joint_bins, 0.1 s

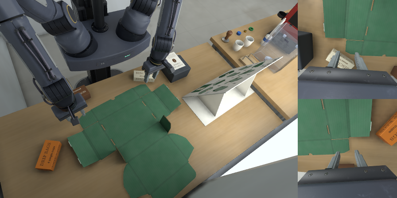R joints 17 29 1 116 -28 35 1, 391 -288 85, -1 8 -100, 11 -99 -8, 44. L joints -28 37 -15 126 -16 23 37, 350 98 84, 1 -9 -100, 11 -99 9, 44. Torso joints 508. Base. Camera 766 -285 817, -37 37 -85, 51 85 15

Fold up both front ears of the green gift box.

126 139 123 129 123 116 134 101 129 143 128 125 128 116 130 102 128 128 128 128
